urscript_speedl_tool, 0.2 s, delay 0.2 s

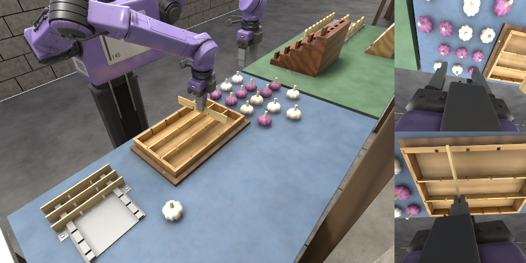R -11 480 680, -6 100 3, -57 -1 -82, 3. L 178 409 883, 0 100 0, -69 0 -72, 60. Base. Camera 582, -3 66 75, 100 5 0

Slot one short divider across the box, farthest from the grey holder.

speedl(in_tool([-0.001, -0.033, 0.044, 0.01, -0.01, 0.11]), a=5) # right
rq_move(255) # right
speedl(in_tool([0.000, 0.000, 0.000, 0.00, 0.00, 0.00]), a=5) # left
rq_move(92) # left
set_base([0.000, 0.000, 0.00])
